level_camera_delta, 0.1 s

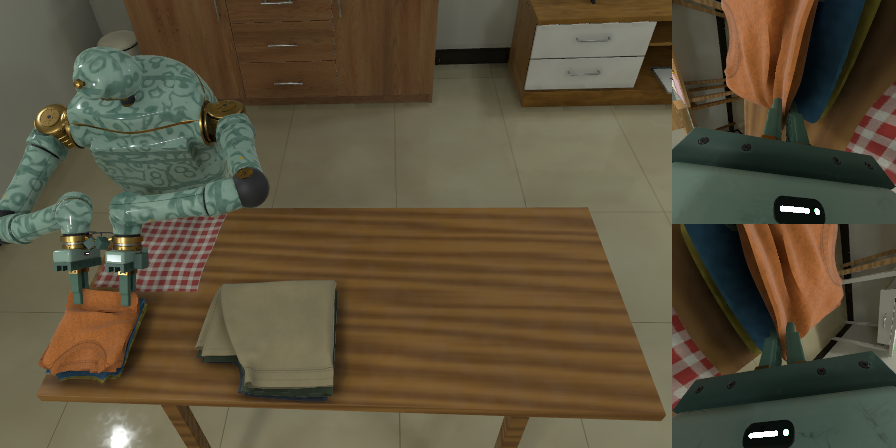R -676 999 795, 0 75 -67, -17 -66 -74, 8. L -557 996 782, -7 75 -66, 12 66 74, 8. Base. Camera 1827, -5 70 71, 100 7 0

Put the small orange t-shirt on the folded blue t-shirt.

R500507504499501500498 L502508504499500500497
